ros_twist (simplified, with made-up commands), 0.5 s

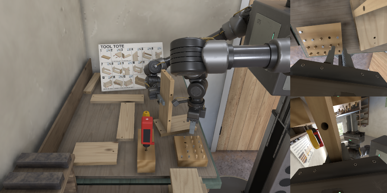R 483 -28 175, -32 95 0, -95 -32 0, 18. L 367 79 107, -1 0 -100, -27 -96 0, 23. Base. Camera 545 883 741, 3 -86 -51, -100 -5 1

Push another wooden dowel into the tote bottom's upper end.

right_twist: {linear: {x: 0.000, y: 0.000, z: 0.000}, angular: {x: 0.00, y: 0.00, z: 0.00}}
right_gripper: {position: 0.000}
left_twist: {linear: {x: 0.000, y: 0.001, z: -0.027}, angular: {x: 0.00, y: -0.01, z: 0.01}}
left_gripper: {position: 0.023}
cmd_vel: {linear: {x: 0.000, y: 0.000}, angular: {z: 0.000}}
